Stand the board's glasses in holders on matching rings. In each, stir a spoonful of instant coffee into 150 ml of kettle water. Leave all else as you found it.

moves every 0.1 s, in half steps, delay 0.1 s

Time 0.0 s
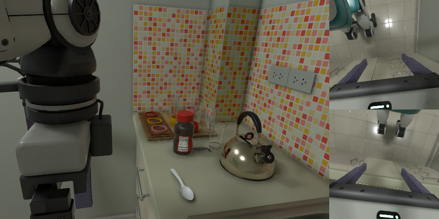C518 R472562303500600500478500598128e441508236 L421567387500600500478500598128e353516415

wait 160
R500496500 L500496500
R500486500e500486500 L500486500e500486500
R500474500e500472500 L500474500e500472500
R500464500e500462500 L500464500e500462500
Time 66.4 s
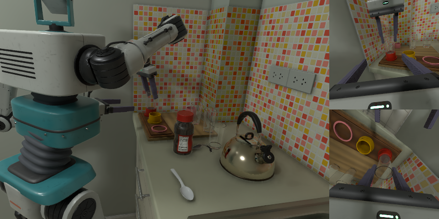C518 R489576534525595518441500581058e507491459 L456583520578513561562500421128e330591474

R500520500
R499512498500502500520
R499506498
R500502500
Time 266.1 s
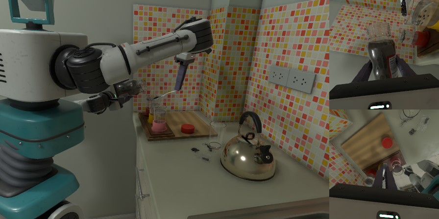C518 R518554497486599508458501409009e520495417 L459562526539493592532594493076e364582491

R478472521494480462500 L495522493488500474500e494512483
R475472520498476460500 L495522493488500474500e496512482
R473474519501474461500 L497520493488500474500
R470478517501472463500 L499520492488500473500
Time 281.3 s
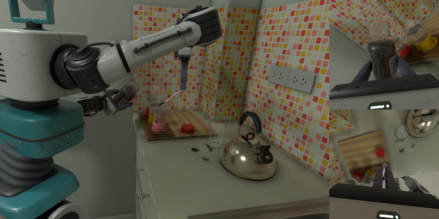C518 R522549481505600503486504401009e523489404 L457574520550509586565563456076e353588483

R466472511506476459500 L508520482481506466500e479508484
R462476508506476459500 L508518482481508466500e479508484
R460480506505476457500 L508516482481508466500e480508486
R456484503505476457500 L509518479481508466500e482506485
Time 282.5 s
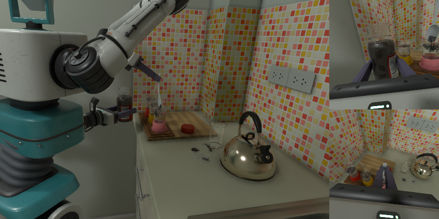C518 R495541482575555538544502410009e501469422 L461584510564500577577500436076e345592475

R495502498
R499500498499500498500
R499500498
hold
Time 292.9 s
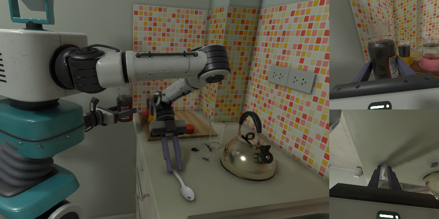C518 R513605408518574435596500527025e531513397 L461584510564500577577500436076e345592475

hold
hold
hold
hold
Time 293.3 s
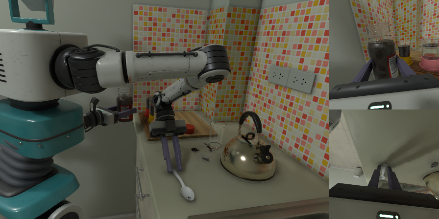C518 R513605408518574435596500527025e531513397 L461584510564500577577500436076e345592475

R501490502 L502496493500504500500
R502480506501498502540 L503494484500510500500
R504474518503498503540 L507490472500518500500
R509470535508496505540 L511484462500524500500
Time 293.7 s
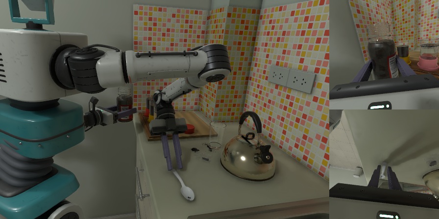C518 R513603409518575436596500527025e531512396 L462584509567500574574500433076e344592476

R515470558514494508540 L513480450500530500500
R520474576517492511540 L516478441502536499500
R525480589520490514540 L516478439502538499500e474476540
R525484595522488513525 L514478439500538500500e479474542
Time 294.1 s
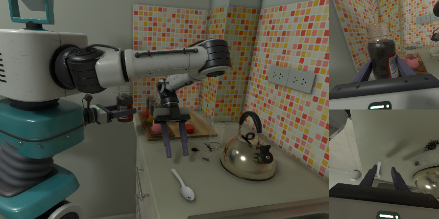C518 R516596421516581444595503532063e530509396 L465580498582500557557500418076e338589481

R526486597524488512500 L513480444498534501500e485476535
R526486599526488512500 L510482453500526500500e491480527
R526486599526488512500 L507488467500518500500e494486519
R526486599525486510500 L504492482500512500500e497490514
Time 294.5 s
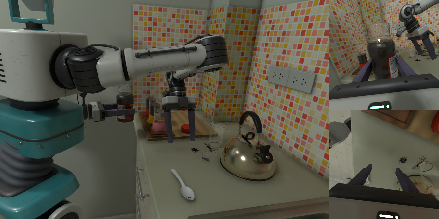C518 R522593443511591460591507541088e529507400 L468576486594500535535500406076e334583488

R526488599525486510500 L502496493e496496508
R526492599525486510500 Le499498503
R524496600525486510500 L500498500499500498500
R524498598524488508500 L500498500
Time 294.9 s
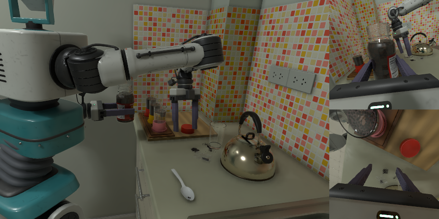C518 R527590465506598479586506551088e528507406 L468575483595500530530500405076e334582490

R523502585524490506500 L500500500500500500500
R518504572521490505500
R513504551514492503500
R507504531509496501500
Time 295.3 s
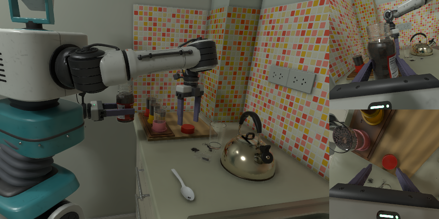C518 R532590484501600496580502559088e526510414 L468575483595500530530500405076e334582490

R504502516
hold
hold
hold
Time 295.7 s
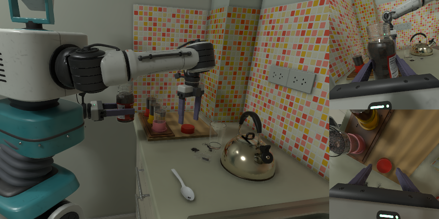C518 R533591489500600500579500561088e525511416 L468575483595500530530500405076e334582490

hold
hold
R499500498
hold
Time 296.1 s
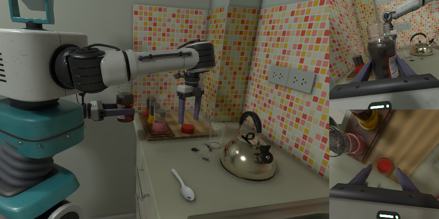C518 R533591489500600500579500561088e525511415 L468575483595500530530500405076e334582490

hold
hold
hold
hold
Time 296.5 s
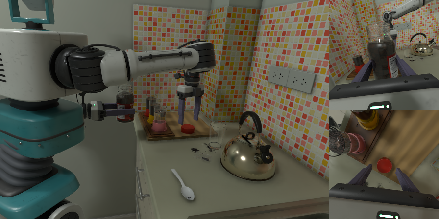C518 R533591489500600500579500561088e525511415 L468575483595500530530500405076e334582490

hold
hold
R502506499
R502516499
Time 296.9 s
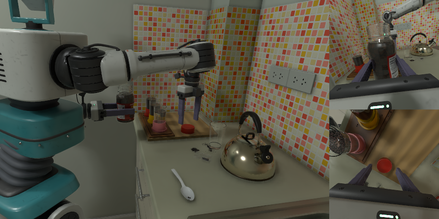C518 R533591489500600500579500561088e525511415 L468575483595500530530500405076e334582490

R500528500
R500536500e498510507
R502538499e498510507
R500534500
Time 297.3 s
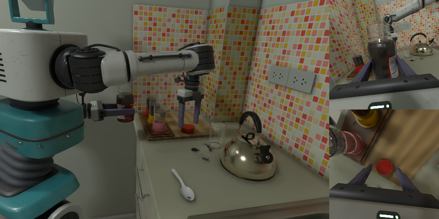C518 R533597489500600499579500561088e525513416 L468575483595500530530500405076e334582490

R500526500
R500514500
R500506500
hold
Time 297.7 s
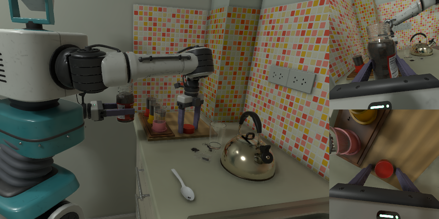C518 R534602489500600499579500561088e525515417 L468575483595500530530500405076e334582490

hold
R500498500500500500460
R498498501500500500460
R498500501500500500460
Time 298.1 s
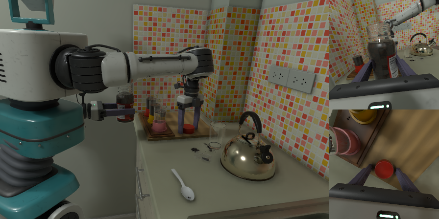C518 R534603489500600499579500561088e525515417 L468575483595500530530500405076e334582490

R500500500500500500460
R500500500500500500490
R500500500500500500490
R500500500500500500490
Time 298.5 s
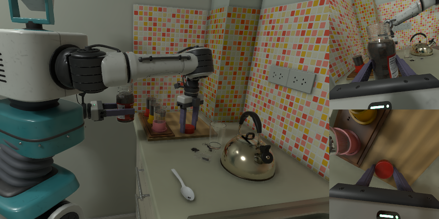C518 R533603489500600500579500561064e525515417 L468575483595500530530500405076e334582490

hold
hold
hold
hold
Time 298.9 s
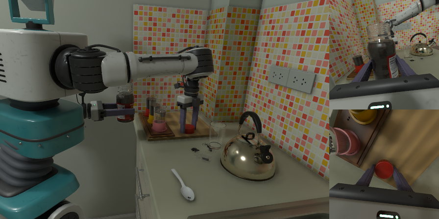C518 R533603489500600500579500561064e525515417 L468575483595500530530500405076e334582490

hold
R498488501500498500500
R496474501500494500500
R490456502500482500500
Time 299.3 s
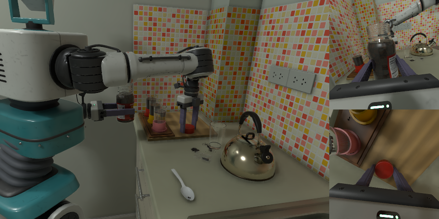C518 R533602489500600499579500561064e525515417 L468575483595500530530500405076e334582490

R482440503500470500500
R472428506500456500500
R462422508500446500500
R453422507498440501500
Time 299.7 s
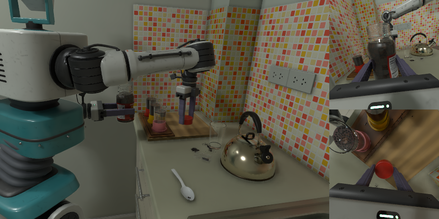C518 R529589490500600500563500578064e525510415 L468575483595500530530500405076e334582490

R449426506498438501500
R445432506500438500500
R437434504500438500500e488466509
R435436503498438501500e485466512
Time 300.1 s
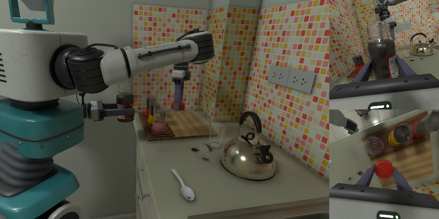C518 R518573491501600500521500598064e524503416 L468575483595500530530500405076e334582490

R433438504498436501500e486474514
R430440502498436501500e484474514
R428444501500438500500e483474517
R426448502501438502500e482476520
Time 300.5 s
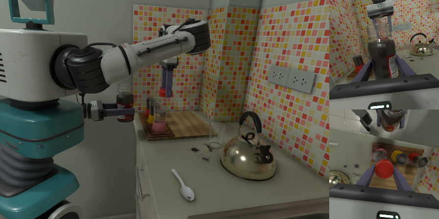C518 R503559492501600500472500596064e520496419 L468575483595500530530500405076e334582490

R426450502499438503500
R423454501498438501500
R421460500500438500500
R420466498500438500500
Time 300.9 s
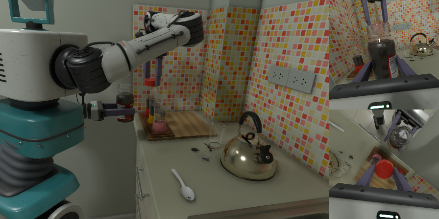C518 R487547492500600500430500572064e516491424 L468575483595500530530500405076e334582490

R419470496500438500500
R426478496500444500500
R435486497501454502500e476488522
R452492497499466503500
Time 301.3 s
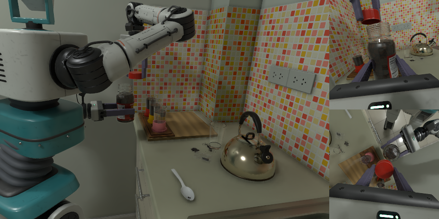C518 R471541491501600500407501537064e510488430 L468575483595500530530500405076e334582490

R471496496498478501500
R487498499
hold
R500500500
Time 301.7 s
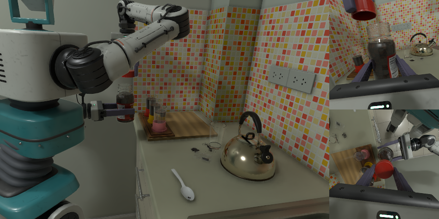C518 R462540490501600500401501514064e507487433 L468575483595500530530500405076e334582490

hold
hold
hold
hold
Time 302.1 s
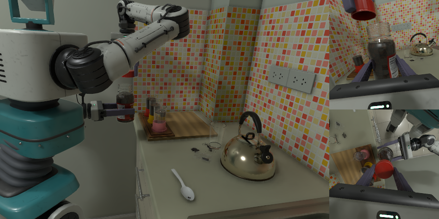C518 R462540490500600500401500515064e507487433 L468575483595500530530500405076e334582490

hold
hold
hold
hold
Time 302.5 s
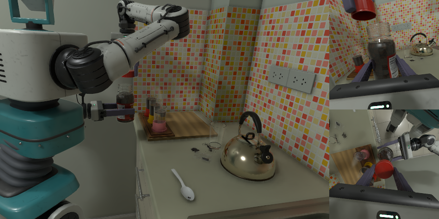C518 R462540490500600500401500515064e507487433 L468575483595500530530500405076e334582490

hold
hold
hold
hold
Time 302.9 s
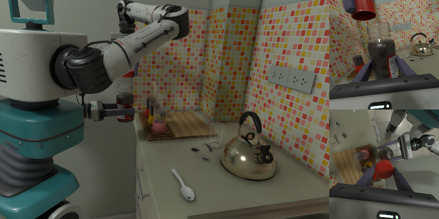C518 R462540490500600500401500515064e507487433 L468575483595500530530500405076e334582490

hold
hold
hold
hold
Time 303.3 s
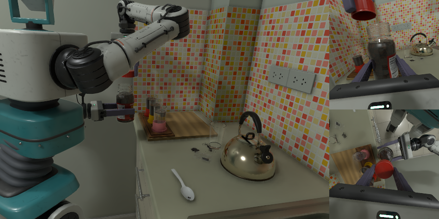C518 R462540490500600500401500515064e507487433 L468575483595500530530500405076e334582490

hold
hold
hold
hold
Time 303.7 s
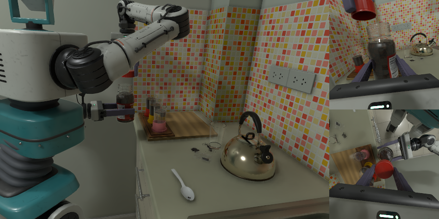C518 R462540490500600500401500515064e507487433 L468575483595500530530500405076e334582490

hold
hold
hold
hold
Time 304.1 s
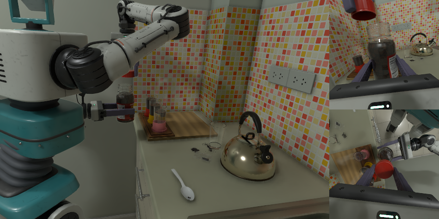C518 R462540490500600500401500515064e507487433 L468575483595500530530500405076e334582490

hold
hold
hold
hold
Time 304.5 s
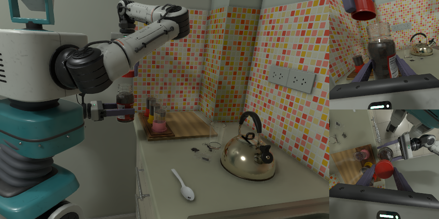C518 R462540490500600500401500515064e507487433 L468575483595500530530500405076e334582490

hold
hold
hold
hold
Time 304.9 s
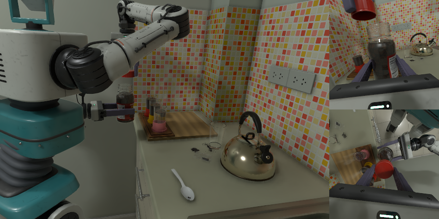C518 R462540490500600500401500515064e507487433 L468575483595500530530500405076e334582490

hold
hold
hold
hold
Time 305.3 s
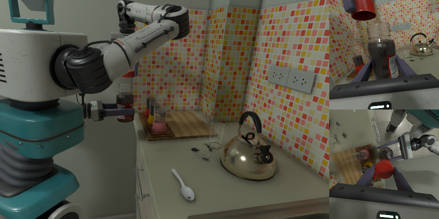C518 R462540490500600500401500515064e507487433 L468575483595500530530500405076e334582490

hold
hold
hold
R499502492508500504500
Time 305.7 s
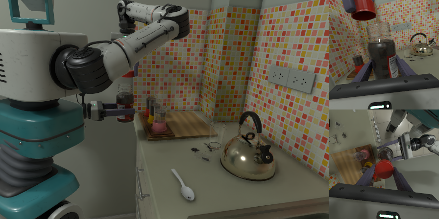C518 R462540490500600500401500515064e507487433 L468575483595500530530500405076e334582490

R499506481517500504500
R500508470524500508500
R499510464529500510500
R498512460531500510500
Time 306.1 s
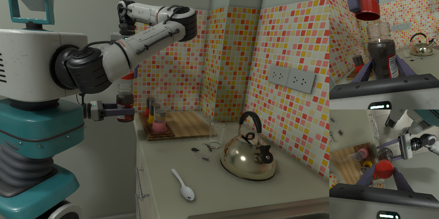C518 R462541487497599511401495515064e514489425 L468575483596500530530500404076e334582490

R497514463529498508500
R497516474520498508500
R497516486510500505500
R497516499505500502500
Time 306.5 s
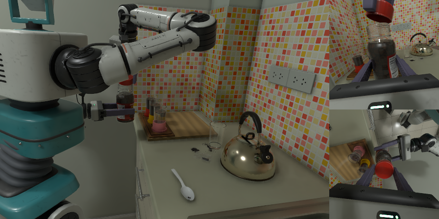C518 R461544479490594533402486512064e524494409 L468575483596500530530500404076e334582490

R498514505
R498508507
R499502509
R497500510
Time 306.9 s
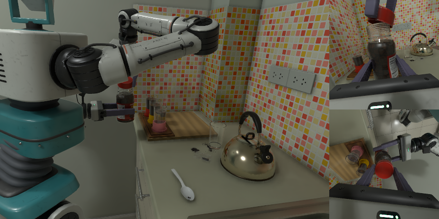C518 R461547480489593535402484512064e525496408 L468575483595500530530500405076e334582490

R497500510497500499500
R496502508490500497500
R498504505485500495500
R498504505480500492500
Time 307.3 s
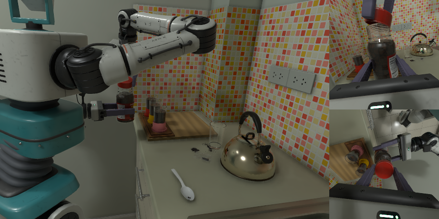C518 R460547481490594532402485512064e523495412 L468575483595500530530499405076e334582490

R499504503478500491500e473478542
R499504503476500492500
R501506502476502494500
R500506500481500494500
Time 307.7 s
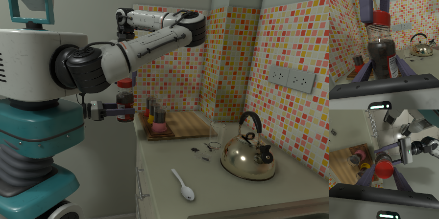C518 R460548482495599516401493514064e517491422 L468575483595500530530499405076e334582490

R500506500485500493500
R499504498490500495500
R501504497
hold
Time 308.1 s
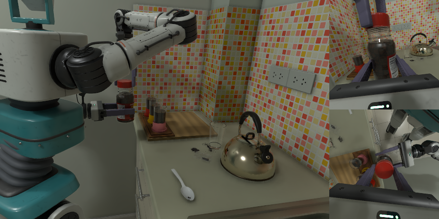C518 R460549482500600500401500514064e512490429 L468575483595500530530499405076e334582490

hold
hold
hold
hold
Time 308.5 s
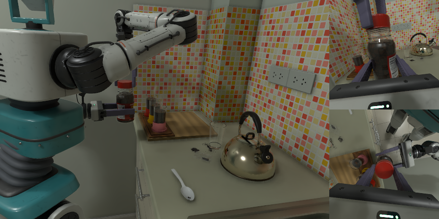C518 R460550482500600500401500514064e513491428 L468575483595500530530500405076e334582490

R499504498
R499508498
R500510500
R500508500
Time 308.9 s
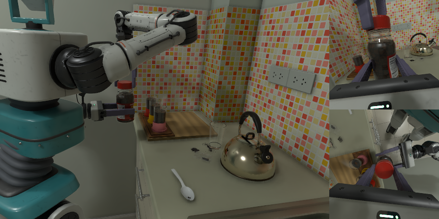C518 R460551481500600500401500514064e513491428 L468575483595500530530500405076e334582490

R499508498
R499510498
R500510500
R500508500
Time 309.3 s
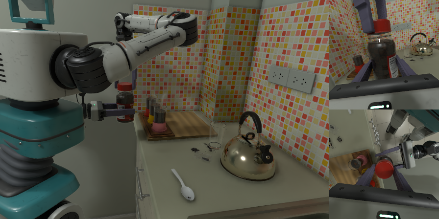C518 R460553481500600500401500514064e513492428 L468575483595500530530500405076e334582490

R500500500 L500498500500500500500
hold
hold
hold
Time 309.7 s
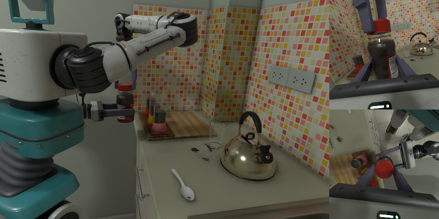C518 R460553481500600500401500514064e513492428 L468575483595500530530500405076e334582490

hold
hold
hold
R500500500500546500500
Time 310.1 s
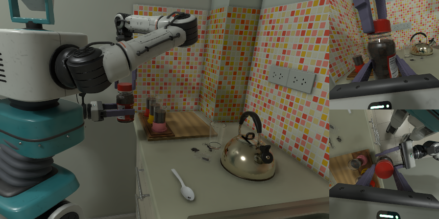C518 R460553481500600500401500514064e513492428 L468575483595500530530500405076e334582490

R500500500500592500500
R500500500500606500500e495478491
R500500500501606502500
R500500500503606501500
